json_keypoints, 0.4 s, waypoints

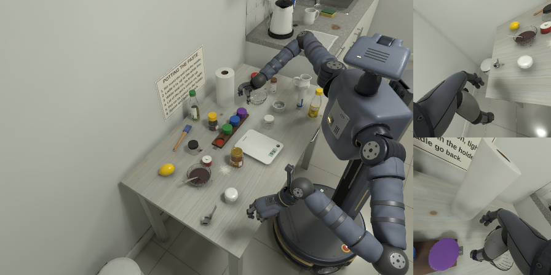R 393 -538 838, 4 -1 -100, 35 -94 3, 70, tips 15 4 125, 24 89 126, 6 89 125, -10 40 66, -22 39 60. L 460 280 952, 0 0 -100, -100 9 0, 70, tips 15 -4 124, 24 -89 125, 6 -89 126, -10 -40 66, -21 -39 60. Base. Camera 644 791 1957, 0 -68 -73, -99 8 -7
{"right": {"points": [387.5, -536.8, 957.5, 377.2, -496.3, 836.4, 408.5, -580.7, 838.9], "thumb": [14.6, 4.2, 124.7], "index": [24.1, 89.3, 125.8], "middle": [6.5, 89.2, 125.4], "ring": [-10.3, 39.7, 65.6], "little": [-21.8, 39.4, 59.5]}, "left": {"points": [460.1, 280.0, 1072.1, 415.7, 283.8, 952.0, 505.3, 275.9, 952.3], "thumb": [14.9, -4.4, 124.4], "index": [23.9, -89.3, 125.2], "middle": [6.4, -89.5, 125.6], "ring": [-9.8, -40.4, 66.0], "little": [-21.2, -38.8, 59.8]}, "base": [0.0, 0.0, 0.000]}

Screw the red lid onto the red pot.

{"right": {"points": [333.5, -672.7, 962.6, 334.6, -629.8, 841.8, 338.2, -719.9, 843.5], "thumb": [14.7, 4.6, 124.7], "index": [24.0, 90.2, 125.7], "middle": [6.5, 89.1, 125.4], "ring": [-10.4, 39.9, 65.0], "little": [-21.5, 39.4, 59.7]}, "left": {"points": [460.1, 279.9, 1072.1, 415.6, 283.8, 952.0, 505.4, 275.9, 952.3], "thumb": [14.8, -4.4, 124.8], "index": [24.2, -89.8, 125.6], "middle": [6.5, -89.5, 125.9], "ring": [-9.8, -40.4, 65.3], "little": [-20.9, -38.7, 59.9]}}
